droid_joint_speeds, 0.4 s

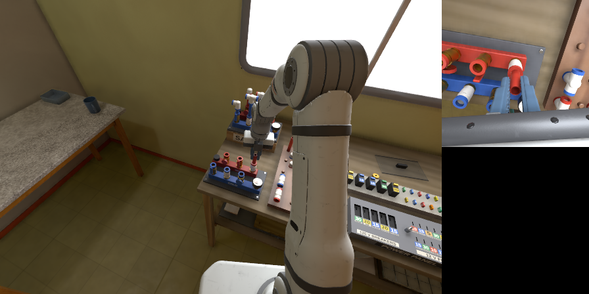R joints -6 33 108 0 40 10, 569 57 113, 0 0 -100, -6 -100 0, 14. Torso joints 574. Base. Camera 4 156 743, 69 5 -72, 8 -100 0

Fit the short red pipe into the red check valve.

[0.00, 0.06, 0.00, 0.00, -0.06, 0.00, 1.00, 0.000, 0.000, 0.000, 0.000]
